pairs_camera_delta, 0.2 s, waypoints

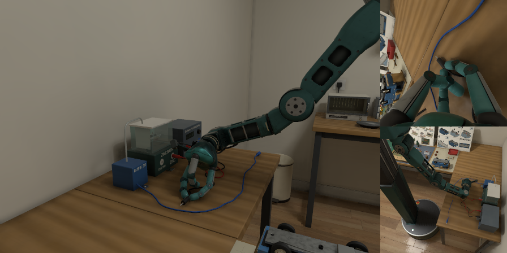R -4 183 696, -34 81 -49, 31 58 75, 19, tips 0 29 105, 10 6 152, -11 6 152. Base. Camera 354, -1 -97 -23

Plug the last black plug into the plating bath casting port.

position x=+0 y=+4 z=+0 rotation rx=+0.1 ry=+0.0 rz=-0.2 grip=-18 thumb thumb_x=+0 thumb_y=-1 thumb_z=-1 index index_x=-12 index_y=-7 index_z=-9 middle middle_x=+12 middle_y=-7 middle_z=-9
